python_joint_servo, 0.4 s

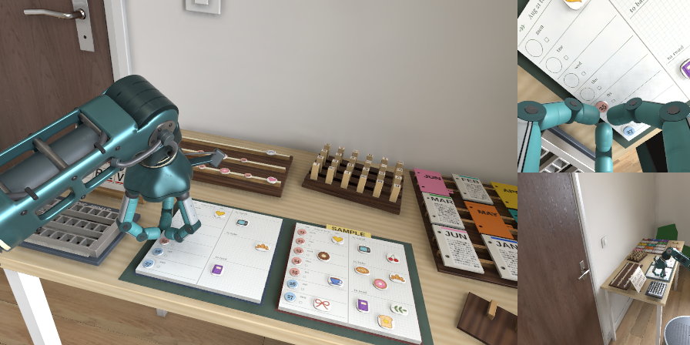R joints 29 -13 121 26 -78 140, 336 -89 27, -1 0 -100, -97 -22 1, 10, tips 0 -14 137, 11 6 136, -12 7 137. Torso joints 676. Base. Camera -62 -282 410, 85 11 -51, 18 -98 8
arm.servo_j([0.503, -0.232, 2.116, 0.450, -1.353, 2.436])
arm.gripper.move(0.010)
arm.move_thumb(0.000, -0.014, 0.137)
arm.move_index(0.011, 0.006, 0.136)
arm.move_middle(-0.012, 0.007, 0.137)
torso.move(0.676)
base.move(0.000, 0.000, 0.000)

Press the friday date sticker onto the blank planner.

arm.servo_j([0.577, -0.233, 2.150, 0.568, -1.504, 2.225])
arm.gripper.move(0.012)
arm.move_index(0.012, 0.007, 0.136)
